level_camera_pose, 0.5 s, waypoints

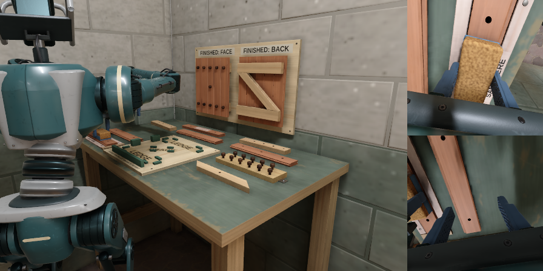R -370 248 1360, 0 100 0, 75 0 66, 72. L -497 320 1274, -1 100 1, -76 0 -65, 51. Base. Camera 361, 0 26 97, 100 1 0
R407562590500600500575500566072 L376580568499600501424500435051 B500500500

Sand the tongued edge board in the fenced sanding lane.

R407562590500600499576500565072 L371582573500600500424500434041
